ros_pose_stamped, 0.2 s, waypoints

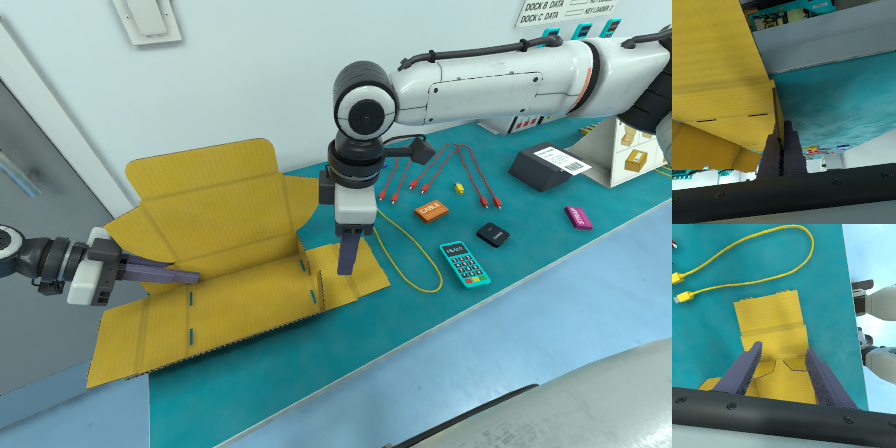R 422 -144 113, 6 3 -100, -94 32 -5, 68. L 528 134 28, -2 -79 -61, 100 1 -3, 2. Base. Head -20 46. Camera 145 -28 488, 65 -24 -72, -34 -94 0
right_pose: {position: {x: 0.4224, y: -0.1438, z: 0.1133}, orientation: {x: -0.582, y: 0.813, z: -0.005, w: 0.037}}
right_gripper: {position: 0.0677}
left_pose: {position: {x: 0.5276, y: 0.1344, z: 0.0284}, orientation: {x: 0.627, y: 0.641, z: -0.322, w: 0.302}}
left_gripper: {position: 0.0023}
base: {forward: 0.0000, left: 0.0000, turn_left: 0.000}
head: {pan: -0.350, tilt: 0.804}

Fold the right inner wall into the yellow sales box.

right_pose: {position: {x: 0.4075, y: -0.1748, z: 0.1067}, orientation: {x: -0.527, y: 0.849, z: 0.030, w: 0.019}}
right_gripper: {position: 0.0971}
left_pose: {position: {x: 0.5272, y: 0.1343, z: 0.0224}, orientation: {x: 0.628, y: 0.641, z: -0.320, w: 0.303}}
left_gripper: {position: 0.0002}
